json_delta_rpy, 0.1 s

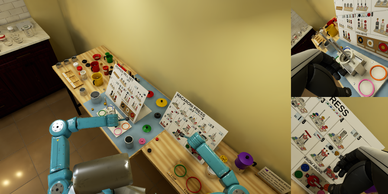R 484 -405 178, 0 0 -100, 77 -64 0, 27, tips 15 26 125, 24 68 126, 6 68 126. L 552 148 167, 5 -4 -100, -78 -62 -1, 29, tips 15 -25 125, 23 -69 125, 6 -68 125. Base. Camera -84 -180 1199, 65 12 -75, 17 -99 0

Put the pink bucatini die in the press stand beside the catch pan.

{"left": {"position": {"x": -6.0, "y": -21.4, "z": -1.9}, "rotation": {"roll": 0.1, "pitch": 0.1, "yaw": -2.4}}}
